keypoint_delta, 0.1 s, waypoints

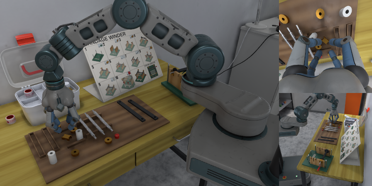R -277 543 671, 0 100 0, -93 0 38, 39, tips 0 -29 157, 29 0 158, 0 29 158, -29 0 157. Base. Camera 624, 0 52 85, 100 0 0

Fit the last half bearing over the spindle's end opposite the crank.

R500509498485500478517500522t500501500i500500500m500500500r499500500 B501500500
